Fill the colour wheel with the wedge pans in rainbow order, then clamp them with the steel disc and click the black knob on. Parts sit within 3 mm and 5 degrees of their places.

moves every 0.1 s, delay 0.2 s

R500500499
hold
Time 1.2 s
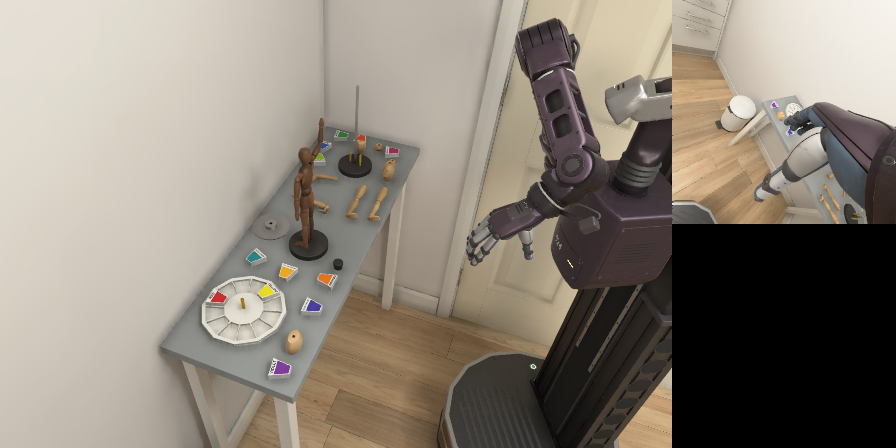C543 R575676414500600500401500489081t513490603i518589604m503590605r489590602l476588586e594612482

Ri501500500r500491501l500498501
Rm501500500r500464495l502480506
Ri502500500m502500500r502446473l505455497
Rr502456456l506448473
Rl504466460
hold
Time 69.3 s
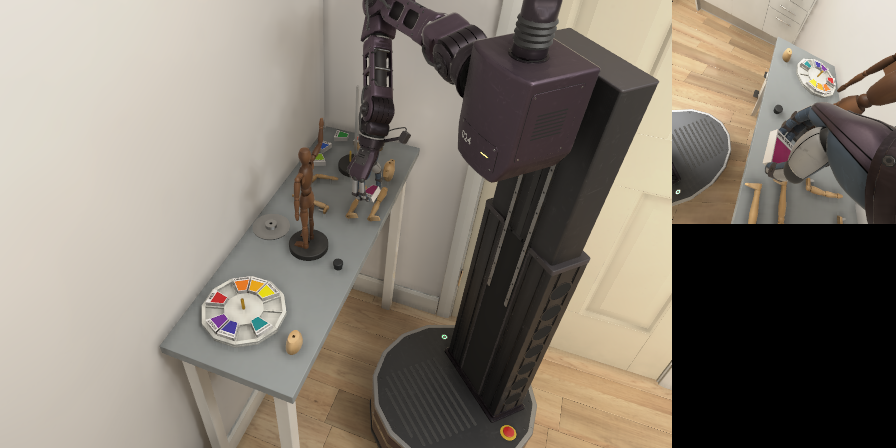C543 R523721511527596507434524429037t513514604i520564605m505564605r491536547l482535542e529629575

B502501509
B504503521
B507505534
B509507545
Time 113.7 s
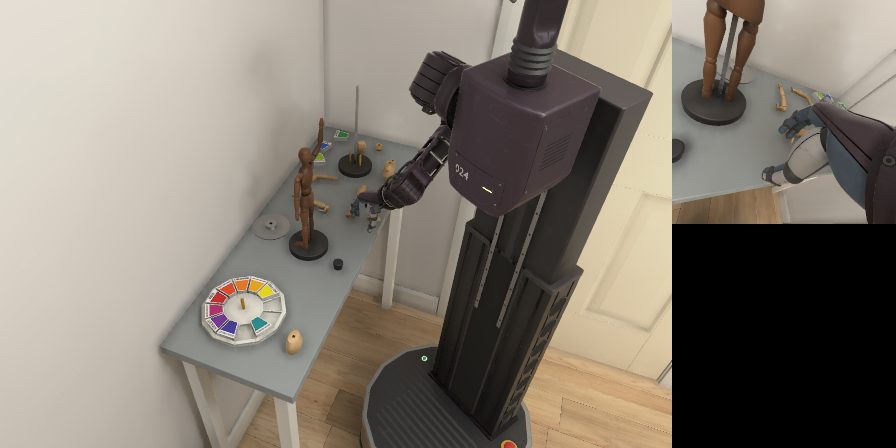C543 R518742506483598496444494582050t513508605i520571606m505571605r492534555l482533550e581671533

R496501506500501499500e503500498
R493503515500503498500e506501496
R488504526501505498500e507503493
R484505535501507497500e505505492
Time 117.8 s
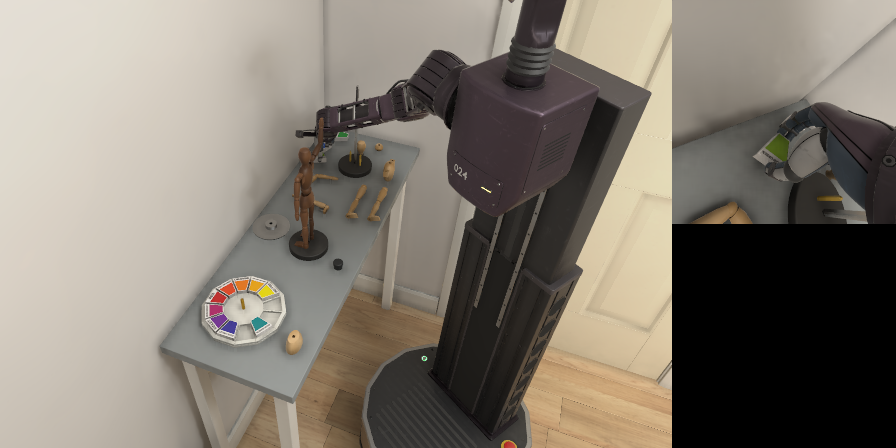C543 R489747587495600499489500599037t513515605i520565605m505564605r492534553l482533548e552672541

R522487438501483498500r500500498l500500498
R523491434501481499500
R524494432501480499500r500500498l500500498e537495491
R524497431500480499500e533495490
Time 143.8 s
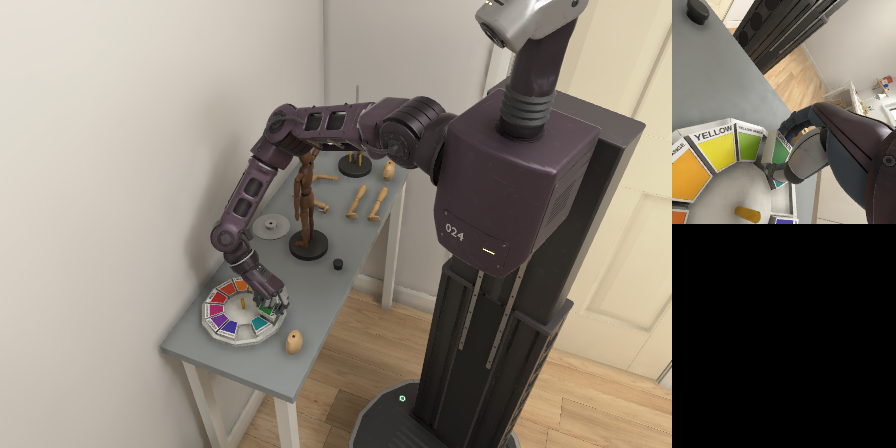C543 R464748441493598482594500465037t512513604i521562605m506563605r491536547l482535543e480657482

R502502500492500501500
R502505500493501501500
R502507499496500500500
R501509499498500500500
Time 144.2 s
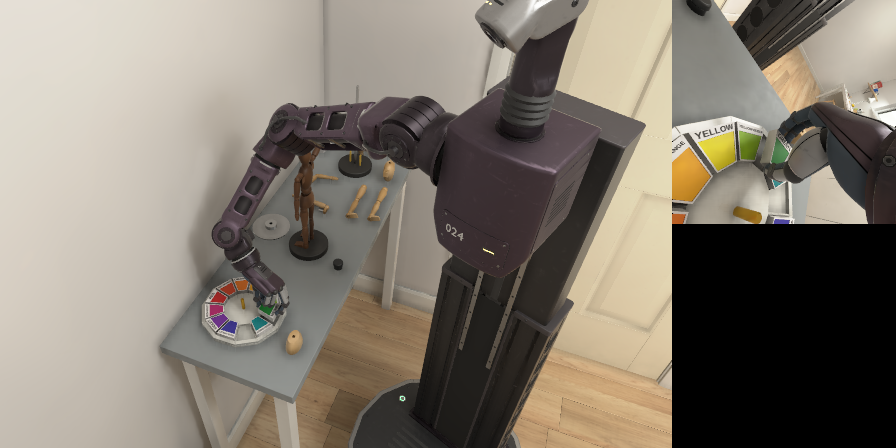C543 R464749441492596473594497465037t513513605i521562605m505562605r491536547l482535543e481658483

R501510499
R501508499
R500504499
hold
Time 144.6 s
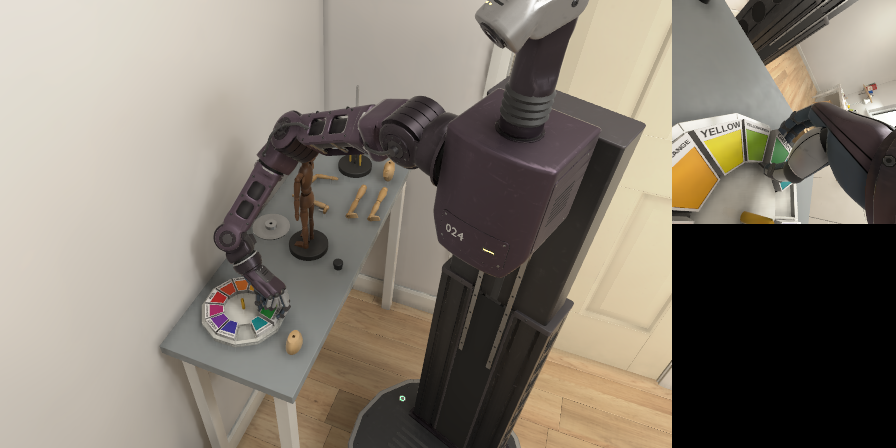C543 R464752441493595471594497465037t513513605i521562605m505562605r491536547l482535543e482661481

hold
R501500500
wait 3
Rt501515498i499493499m500493498
Rt500505500i500498500m500497500
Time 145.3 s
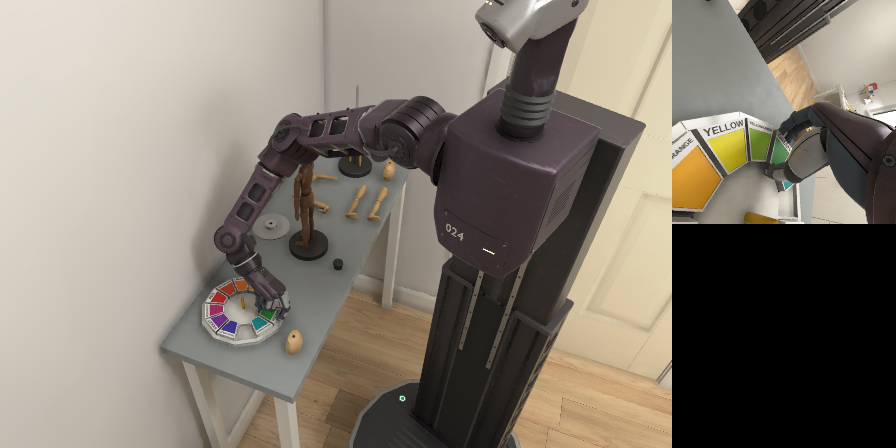C543 R464753441492595471594497465037t513512605i521562605m505562605r491536547l482535543e482662481

Rt500499500i500501500m500501500
Rt500497500i500503500m500503500
Rt500496500i500506500m500505500
Rt500495500i500508500m500508500r500500503l501498502
Rt500498500i499507500m500505500r500499503l501498503
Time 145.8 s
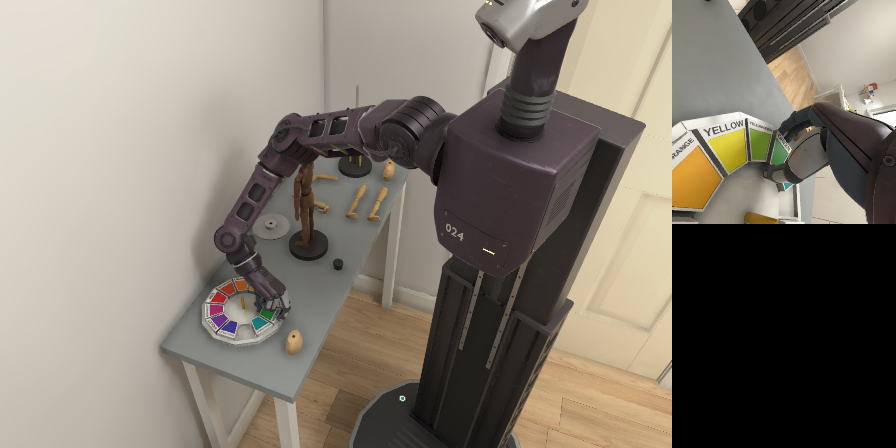C543 R464753441493595471594497465043t513509605i521565605m505565606r491536547l482535543e482662481

Rt500500499i499503500r500498506l500499504
R500499499t500502500r500500503l500499503
Ri500499500r500500503
R501498499501500500500r500500502l500500501
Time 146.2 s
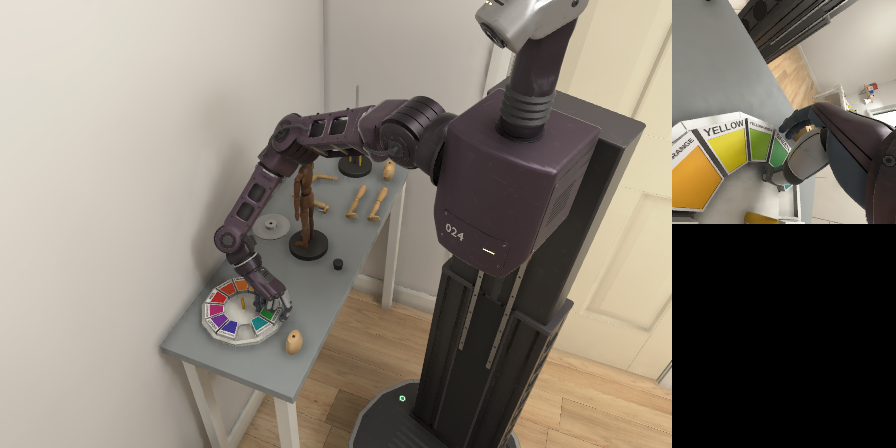C543 R464753441492595471594497465050t513508604i520571605m505570606r491534552l482533547e482662481

R501492499503497500500l500500501
R502485500506494500500r500500502l500500501
R506477502509487499500l501500501
R512474506512481499500t500497500i500502500m500503500r500500501l501500501
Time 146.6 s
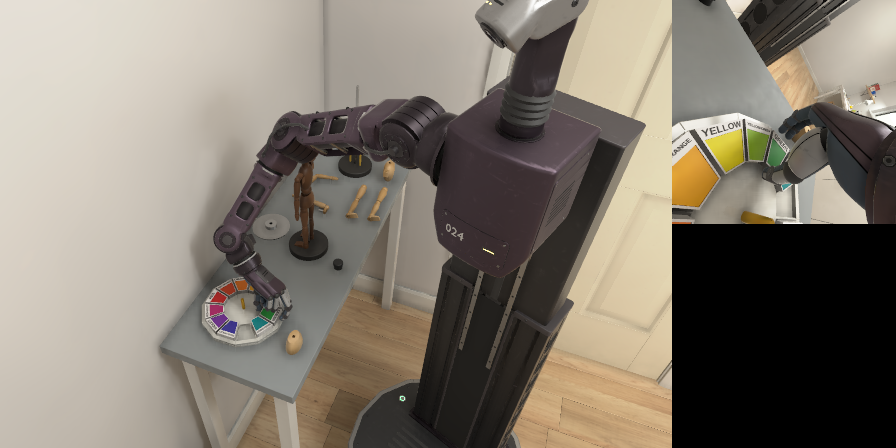C543 R465750441493596474595498468049t513509605i520570605m505570606r492534554l482533548e481659482

R519474512513475500500l501500501
R525477518512471500500i500502500l500500501
R531479524511467501500
R534480529510465501500
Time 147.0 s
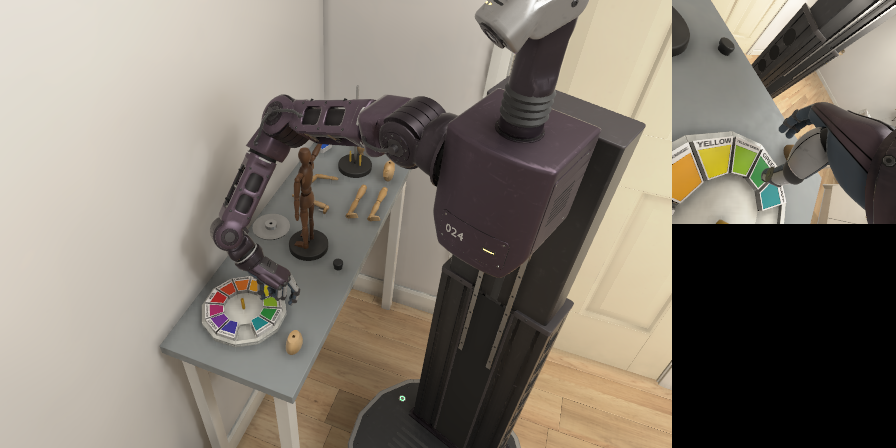C543 R471741446499599489600501498054t513506605i520572605m506573606r492534555l482533549e477649483

R539482534508463502500
R541483537506462502500
R543484540504461503500
R542485542502462503500
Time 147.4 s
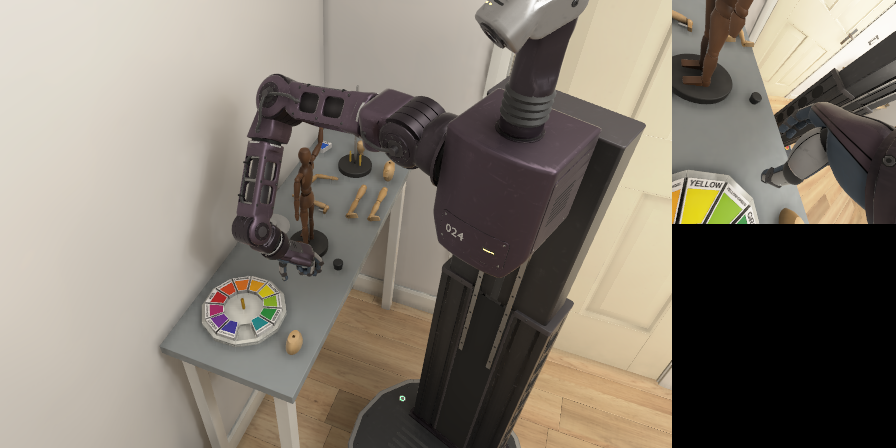C543 R485734459498600499589502545054t513506605i520572605m506573606r492534555l482533550e476638485

R542485544501462502500
R540485543500463502500
R537485541499466502500
R535486539498469502500
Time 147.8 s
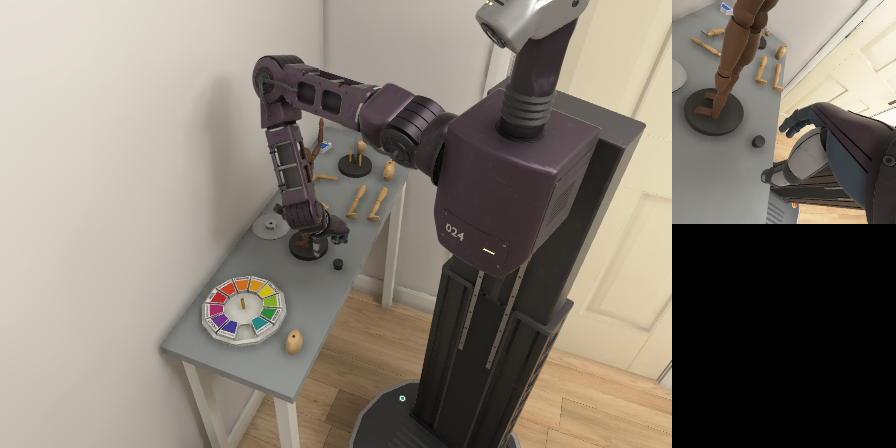C543 R500728476495600499556504582054t513506605i520572605m506573606r492534555l482533550e475629486

R530487535498472502500
R527488531497475502500
R522490524497480503500
R517492517497485503500
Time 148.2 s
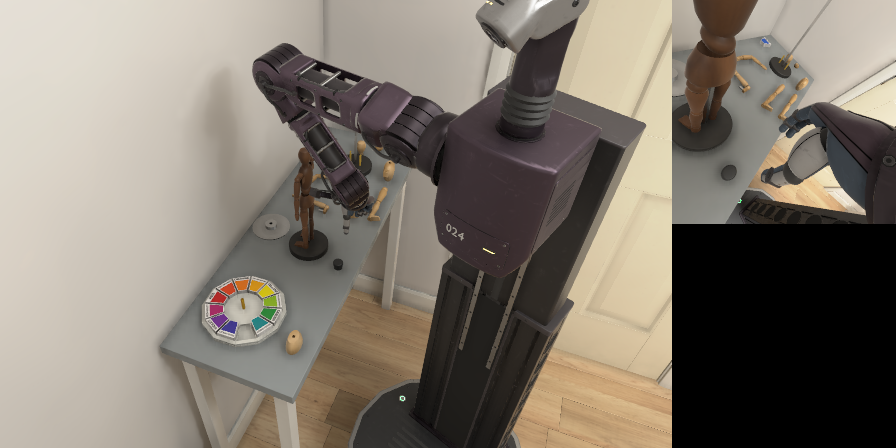C543 R512723490494600494521507597054t513506605i520572605m506573606r492534555l482533550e476627486

R509495508
hold
hold
R500500499
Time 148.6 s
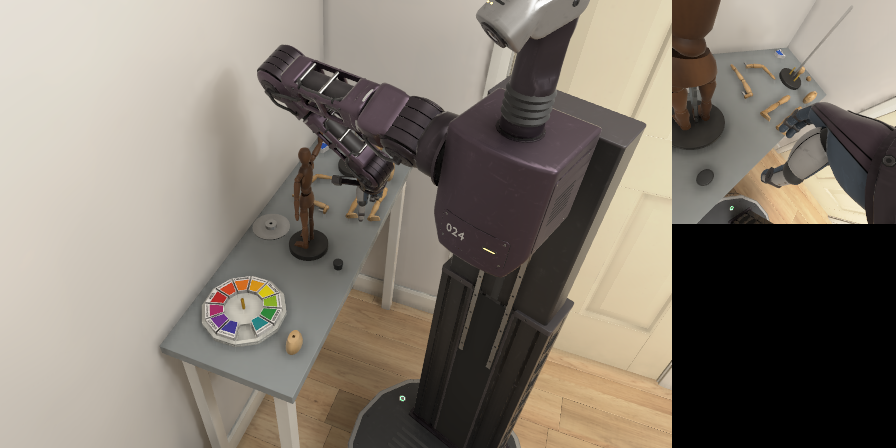C543 R517721495492599490508511599054t513506605i520572605m506573606r492534555l482533550e477629488

R500500499
R500500499500499500500 B496498501
B486494505
B472487510
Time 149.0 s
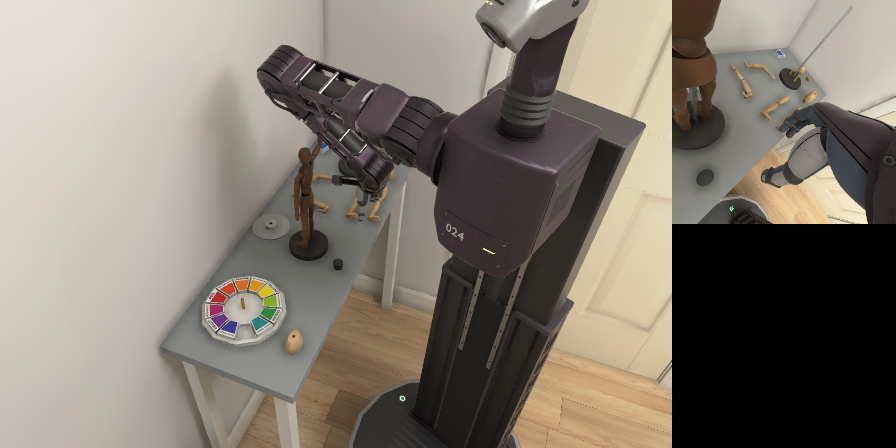C543 R517721495492599490508511599054t513506605i520572605m506573606r492534555l482533550e477629488

B458481514
B449476516
B447475517
B451476516
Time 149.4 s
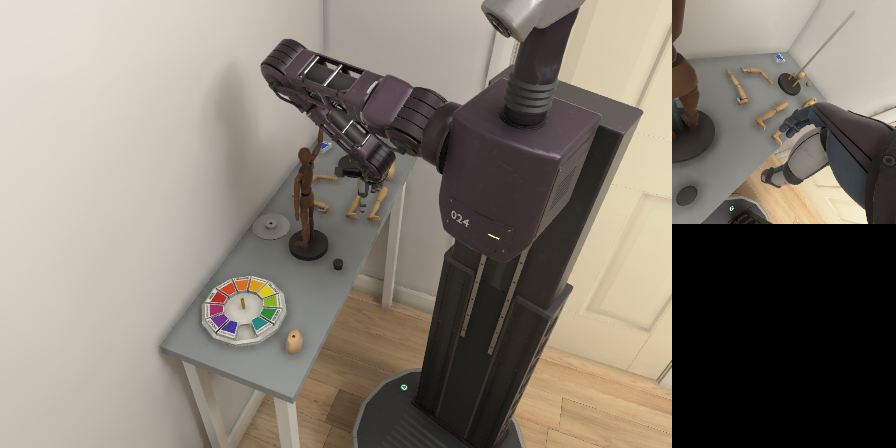C543 R519721509493599490503511599054t513506605i520572605m506573606r492534555l482533550e480629501

B459480514
B472487510
B486494505
B490496503
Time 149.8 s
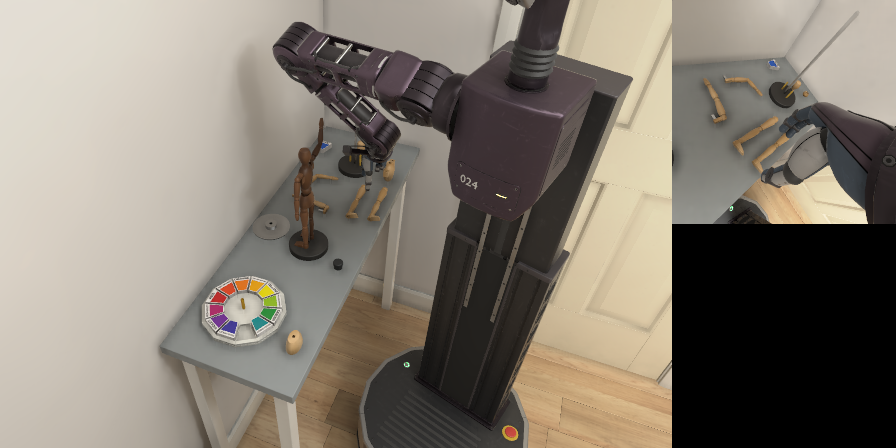C543 R521721526493599489500511599054t513506605i520572605m506573606r492534555l482533550e482629515

B482493506
B467487511
B454482515
R503501508 B448479516
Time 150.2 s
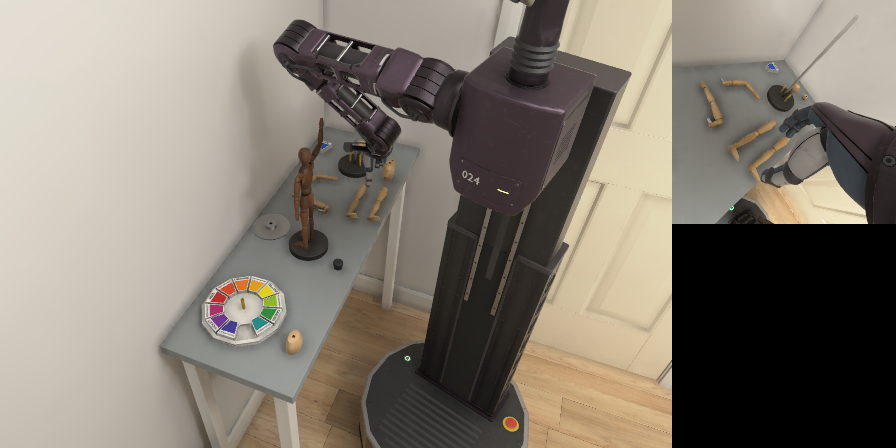C543 R522721529493599490498510599054t513506605i520572605m506573606r492534555l482533550e483629521

B447478516
B452480515
B463485512
B478491508
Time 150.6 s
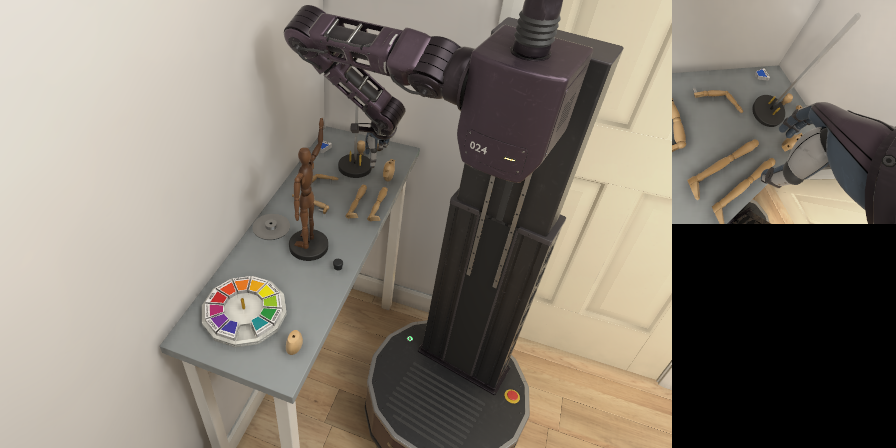C543 R525721552493599488493511599054t513506605i520572605m506573606r492534555l482533550e487629538

hold
hold
hold
hold
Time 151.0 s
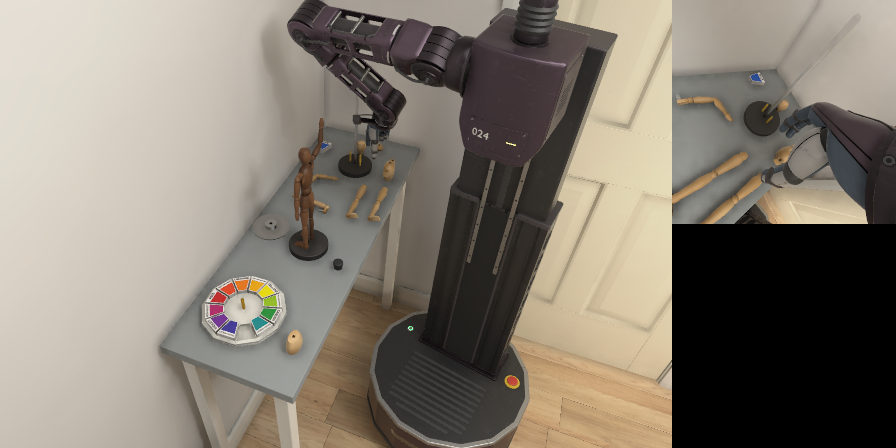C543 R525721555494599489492511599054t513506605i520572605m506573606r492534555l482533550e487629542

hold
hold
hold
hold
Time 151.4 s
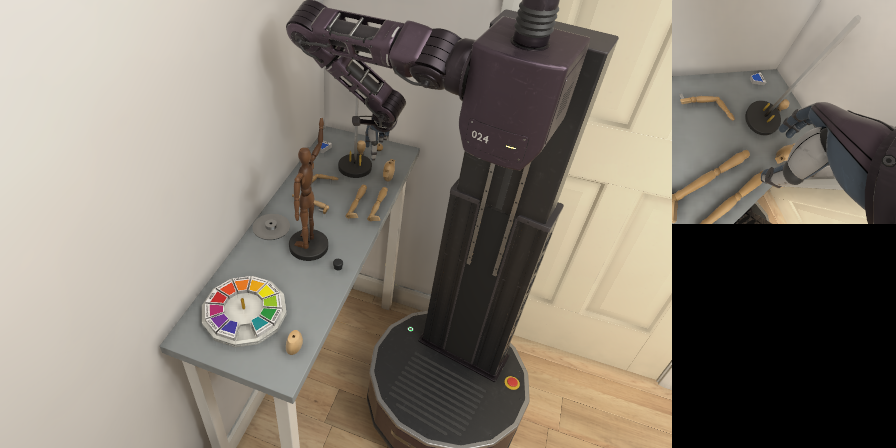C543 R525721556494599489492511599054t513506605i520572605m506573606r492534555l482533550e487629542

R494501499
R487503501501500499500
R477505504
R471506507502501499500
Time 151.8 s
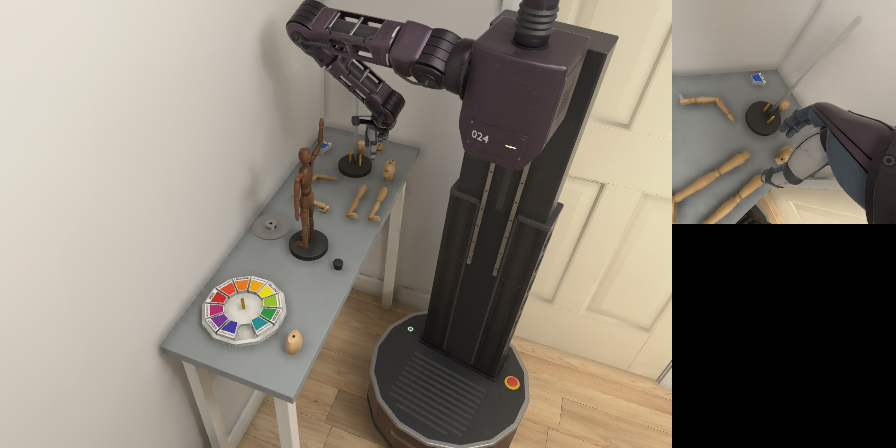C543 R523722556494599489492510599054t513506605i520572605m506573606r492534555l482533550e487628542

R465508510502501499500
R462509514502502499500
R461511518502503500500
R461513523502504501500
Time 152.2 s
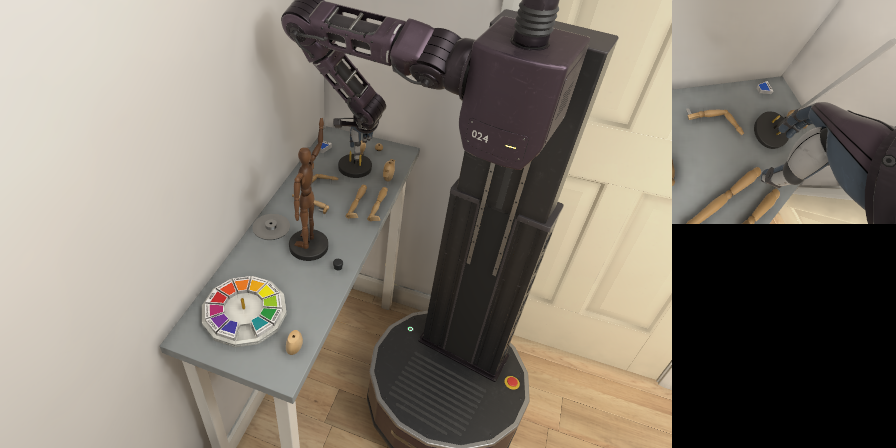C543 R510725560496600491493508599054t513506605i520572605m506573606r492534555l482533550e485622538

R464514527503505501500
R467515531503506502500
R474516534504508503500
R479518538505509505500
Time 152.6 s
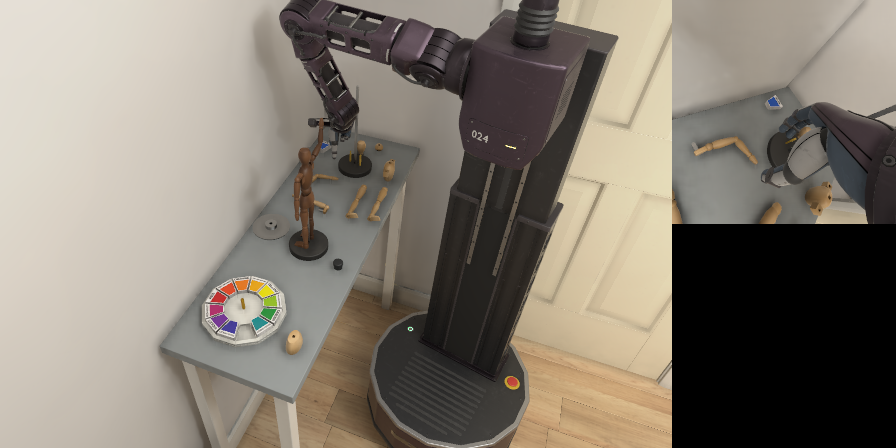C543 R496730570494600495500505600054t513506605i520572605m506573606r492534555l482533550e484623538

R486518540505510506500
R492518541505511507500
R497518542504512507500
R501517542504512508500
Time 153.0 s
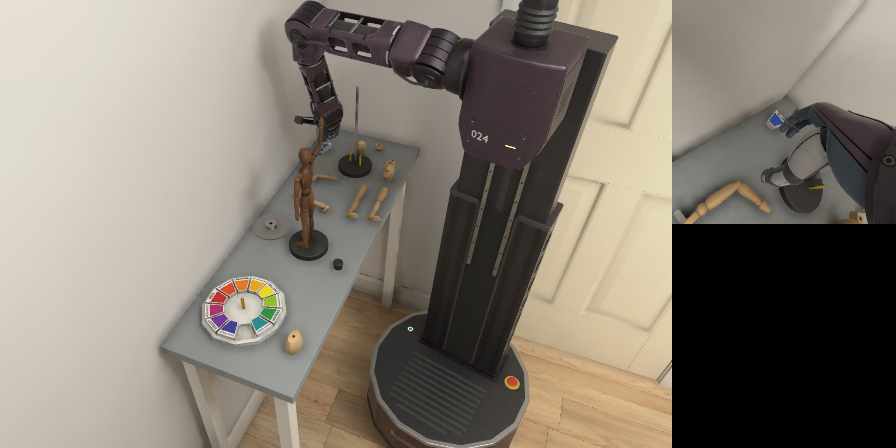C543 R489738586487599502513500599054t513506605i520572605m506573606r492534555l482533550e488631543

R504516539503511508500
R506514535503510507500
R506511529501508506500
R506508522500506505500
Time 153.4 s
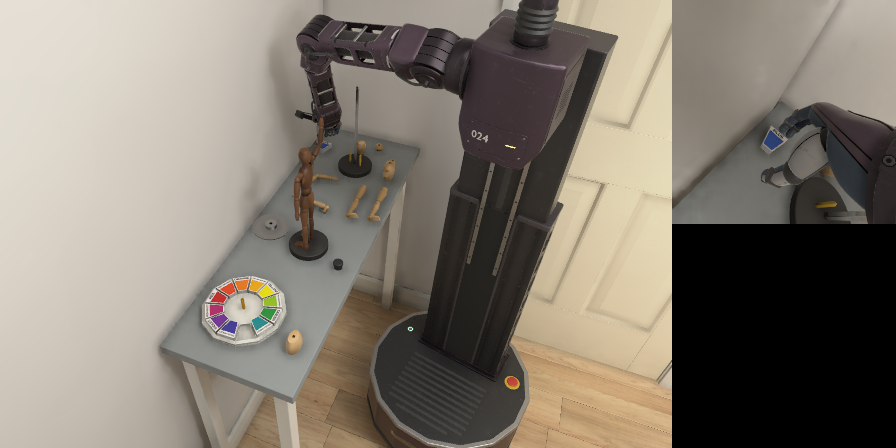C543 R489744601478597508528499596054t513506605i520572605m506573606r492534555l482533550e494642549

R504504513
R502501504
hold
hold
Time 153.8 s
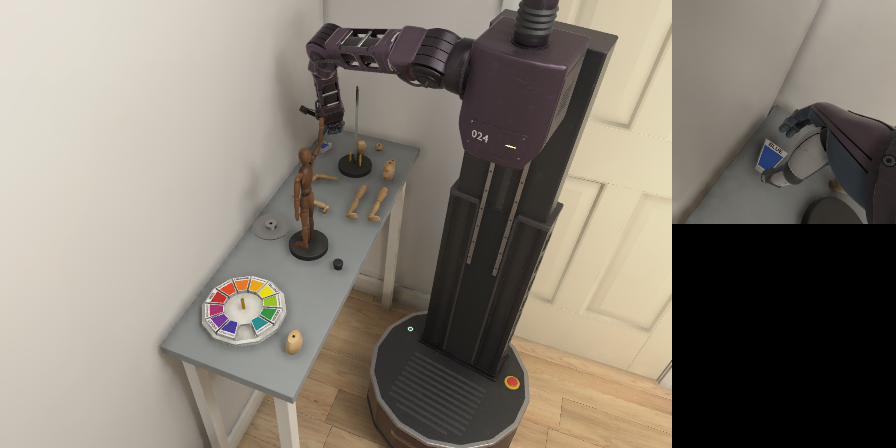C543 R490747608474596509533500594054t513506605i520572605m506573606r492534555l482533550e497646551

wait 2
R500498498
R500498497
hold
R501499498
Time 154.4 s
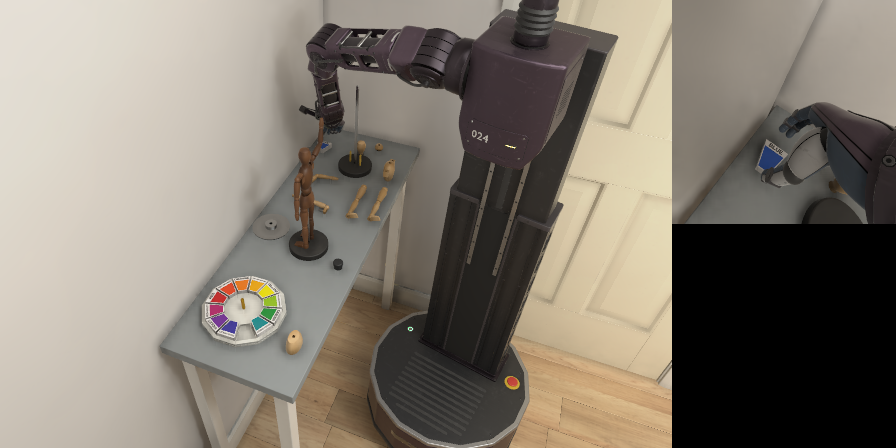C543 R490747608474596509533500595054t513506605i520572605m506573606r492534555l482533550e497646551

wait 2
R501500499
R502503499
R502508499
R502514500
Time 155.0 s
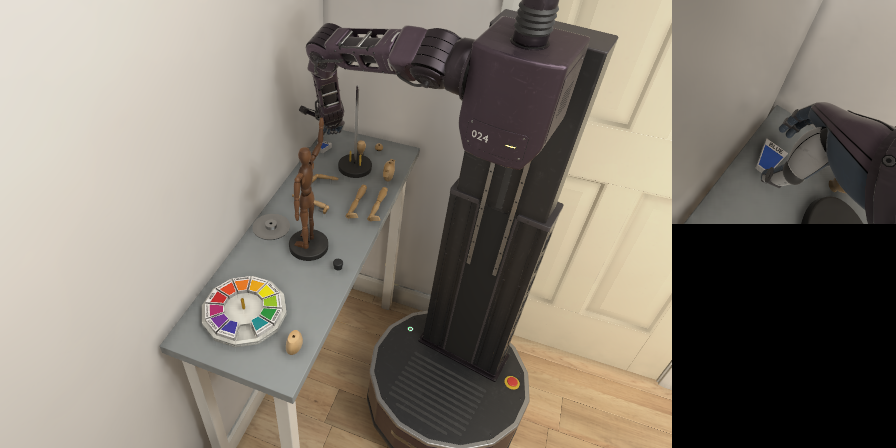C543 R490747608474596509533500595054t513506605i520572605m506573606r492534555l482533550e497646551

R502517500
R501517499t500504500i500494500m500495500
R501511498
R501506498m500495500
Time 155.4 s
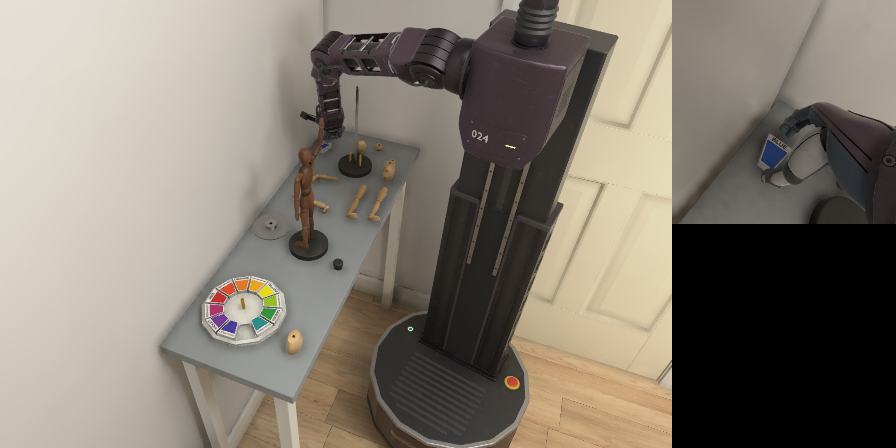C543 R491753608474596509533500594053t513506605i520571605m505572606r492534555l482533550e500652552

Rt500503500i500495500m500494500
Rt500504500i500495500m500494500
Ri500495500m500494500
R500496498t500499500i499500500m500494500
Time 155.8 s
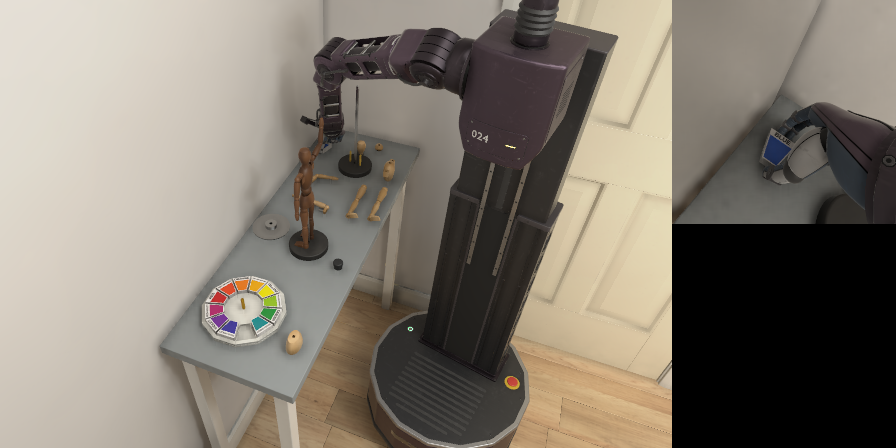C543 R491755608474596509533500595041t513510605i520564605m505565606r492534555l482533550e501654552

R500482494502500499500i500501500m500494500
R500468487503500497500t500507499i500497500m500497499
R499461473502500495500t501516498i500493499m500496498r500500498l500501498
R498463460500501494500t501522496i499490498m500494497l501500498
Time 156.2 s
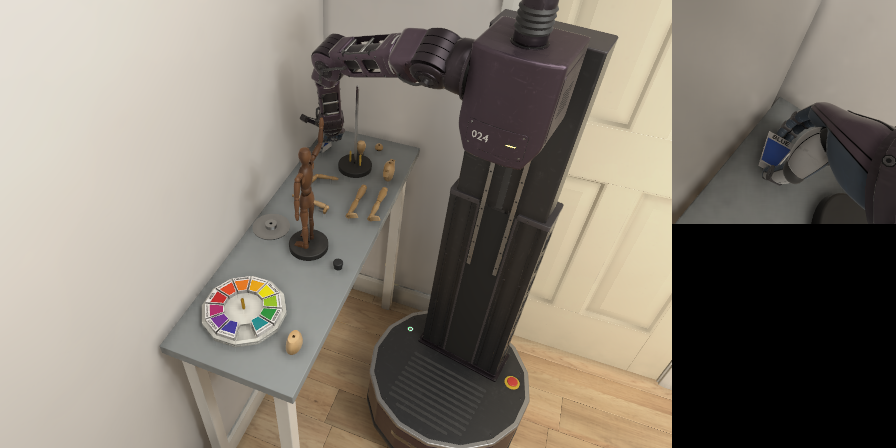C543 R491750606475596511533498595040t513509605i520564605m505560606r492534555l482533550e497648550

R498467450498503494500t501519497m499492497r500500498
R500472446495506494500t501520496i499490498m499489497r500500498l501500498
R505475444492509494500r500500498
R511476445490512495500m500490497r500500498l500500498
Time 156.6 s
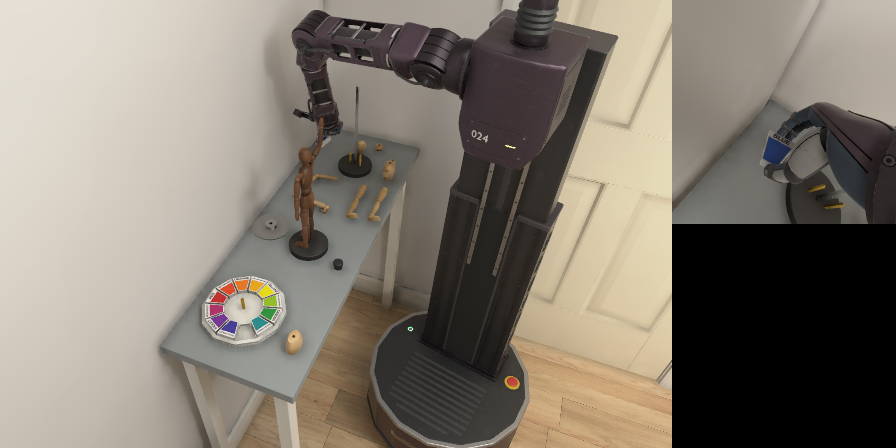C543 R490737589483598510536497593037t513512604i520562605m505561605r492534553l483533548e488632543

R519480449488515497500
R527482454487517499500r500500498l500500498
R535485461488519501500
R541486466490521502500
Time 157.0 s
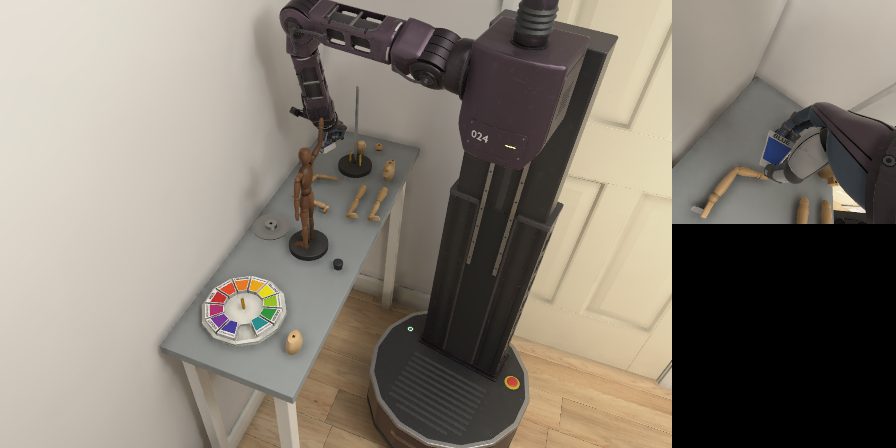C543 R496729570488599498552508585037t513512604i520562605m505561606r492534551l482533545e484620537

R546488471492522503500r500501498l500501499
R549489474494522503500
R549491477497521504500
R547492480499521504500
